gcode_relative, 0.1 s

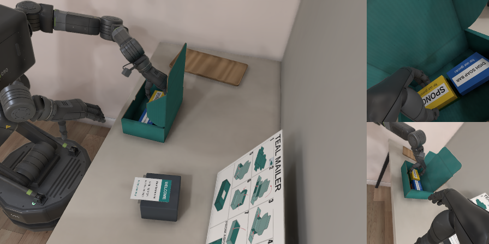R 522 -212 989, 10 14 -99, 57 81 17, 96, tips 15 -12 123, 21 106 124, 4 106 126, -13 107 121, -28 104 102. L 646 129 852, 0 0 -100, -100 0 0, 52, tips 15 -11 124, 24 -78 125, 6 -78 125, -10 -43 56, -22 -42 51. Base. Camera 979 -756 1674, -17 68 -71, 96 28 4

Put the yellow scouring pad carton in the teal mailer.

T2 G91 G1 X0.0 Y0.0 Z0.0 A0.0 B0.0 C0.0 S56.0
T2 M100 (thumb) 0.0 1.5 -0.1
T2 M100 (index) 0.1 -2.7 0.0
T2 M100 (middle) 0.0 -1.6 0.0
